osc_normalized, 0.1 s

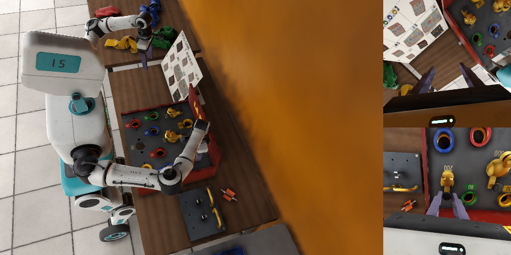R 530 -154 144, 1 0 -100, 10 100 0, 32. L 400 371 329, 0 0 -100, -50 -87 0, 80. Base. Camera 228 -768 1400, 21 52 -83, 95 -30 6

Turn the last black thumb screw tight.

[0.002, -0.002, 0.001, 0.000, 0.000, 0.329, 0.50, 0.000, 0.000, 0.000, 0.000, 0.000, 0.000, -0.25, 0.000, 0.000, 0.000]
